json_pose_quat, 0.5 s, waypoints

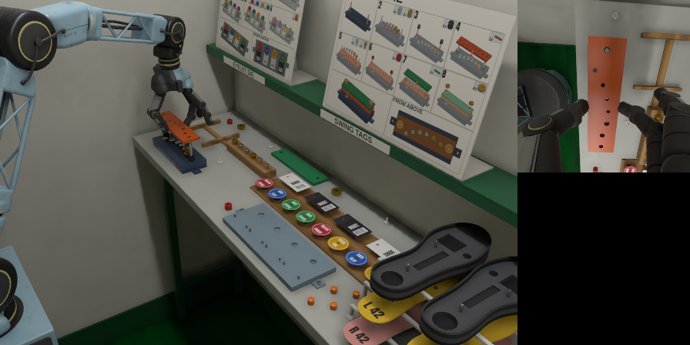R 698 301 112, 2 1 -100, 100 -6 2, 48, tips 0 -37 175, 30 94 177, 0 34 178, -30 94 177. Base. Camera 68 -1015 783, 50 70 -51, 81 -58 -1
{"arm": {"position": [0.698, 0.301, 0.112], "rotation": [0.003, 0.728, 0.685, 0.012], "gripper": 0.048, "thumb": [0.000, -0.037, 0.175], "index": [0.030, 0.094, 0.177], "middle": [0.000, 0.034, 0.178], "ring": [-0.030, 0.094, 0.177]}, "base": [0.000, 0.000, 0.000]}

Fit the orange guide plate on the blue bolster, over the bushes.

{"arm": {"position": [0.716, 0.301, 0.123], "gripper": 0.033, "thumb": [0.000, -0.024, 0.173], "index": [0.030, 0.095, 0.176], "middle": [0.000, 0.014, 0.173]}}
